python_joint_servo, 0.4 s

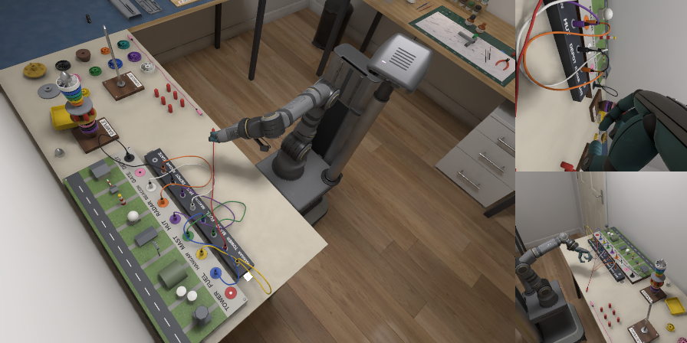R joints -6 -21 2 105 -52 71 10, 379 -113 143, -13 -71 -69, 98 -22 3, 8, tips 14 24 90, 15 54 92, 6 36 62. Torso joints 231. Base. Camera 805 411 987, -43 -33 -84, -75 65 13
arm.servo_j([-0.097, -0.371, 0.033, 1.827, -0.912, 1.242, 0.183])
arm.gripper.move(0.008)
arm.move_thumb(0.014, 0.024, 0.090)
arm.move_index(0.015, 0.054, 0.092)
arm.move_middle(0.006, 0.036, 0.062)
torso.move(0.231)
base.move(0.000, 0.000, 0.000)

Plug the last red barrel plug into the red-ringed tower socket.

arm.servo_j([0.025, -0.366, -0.043, 2.009, -0.952, 1.220, 0.415])
arm.move_middle(0.005, 0.036, 0.062)
